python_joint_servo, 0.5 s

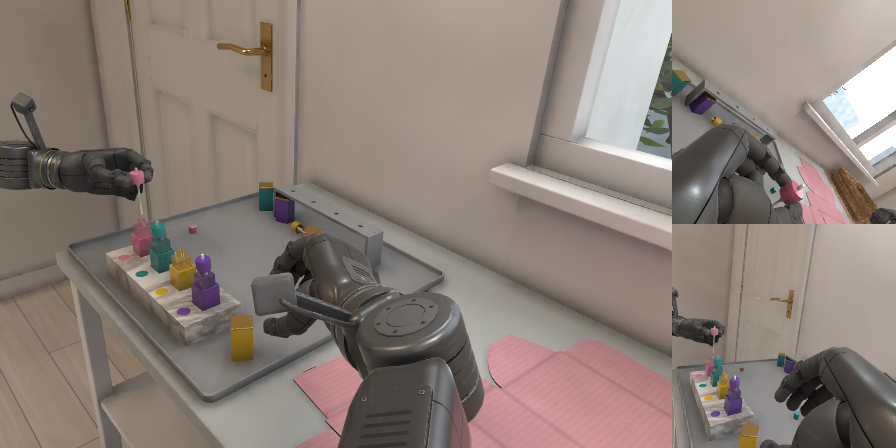R joints 57 78 -54 114 147 -38 -41, 430 -184 159, -8 71 -70, 66 57 50, 36, tips 15 21 124, 21 72 125, 4 72 125, -12 73 122, -28 75 109. L joints 12 69 -19 114 165 -24 -11, 457 200 155, 0 -100 0, -100 0 0, 4, tips 15 -34 124, 15 -63 125, 7 -45 63, -10 -43 56, -22 -42 51. Torso joints 185. Base. Camera 149 -551 472, 62 65 -44, 74 -68 5
right.servo_j([0.992, 1.355, -0.939, 1.992, 2.574, -0.669, -0.708])
right.gripper.move(0.036)
right.move_thumb(0.015, 0.021, 0.124)
right.move_index(0.021, 0.072, 0.125)
right.move_middle(0.004, 0.072, 0.125)
right.move_ring(-0.012, 0.073, 0.122)
right.move_little(-0.028, 0.075, 0.109)
left.servo_j([0.211, 1.203, -0.328, 1.997, 2.880, -0.413, -0.200])
left.gripper.move(0.004)
left.move_thumb(0.015, -0.034, 0.124)
left.move_index(0.015, -0.063, 0.125)
left.move_middle(0.007, -0.045, 0.063)
left.move_ring(-0.010, -0.043, 0.056)
left.move_little(-0.022, -0.042, 0.051)
torso.move(0.185)
base.move(0.000, 0.000, 0.000)

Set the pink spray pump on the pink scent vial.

right.servo_j([0.993, 1.356, -0.938, 1.993, 2.574, -0.669, -0.707])
right.gripper.move(0.037)
right.move_thumb(0.015, 0.021, 0.125)
right.move_index(0.021, 0.072, 0.126)
right.move_little(-0.027, 0.075, 0.109)
left.servo_j([0.184, 1.171, -0.296, 1.993, 2.790, -0.421, -0.137])
left.gripper.move(0.000)
left.move_thumb(0.017, -0.050, 0.118)
left.move_index(0.018, -0.049, 0.120)
left.move_ring(-0.010, -0.044, 0.056)
